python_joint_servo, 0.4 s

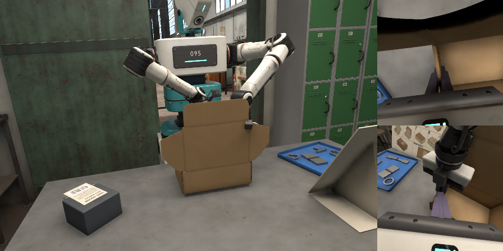R joints 92 6 -125 122 -161 75 -63, 427 53 113, 69 32 -65, 42 -91 0, 0. L joints 96 12 -127 83 -77 56 -116, 474 70 34, -1 0 -100, -2 -100 0, 8. Torso joints 393. Base. Camera 1277 -293 460, -94 20 -28, 23 97 -6
right.servo_j([1.607, 0.110, -2.187, 2.132, -2.803, 1.307, -1.097])
right.gripper.move(0.000)
left.servo_j([1.677, 0.206, -2.217, 1.449, -1.343, 0.976, -2.024])
left.gripper.move(0.008)
torso.move(0.393)
base.move(0.000, 0.000, 0.000)

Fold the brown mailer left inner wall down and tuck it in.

right.servo_j([1.547, 0.066, -2.214, 2.060, -2.845, 1.300, -1.086])
left.servo_j([1.659, 0.204, -2.224, 1.439, -1.358, 0.958, -2.016])
left.gripper.move(0.006)
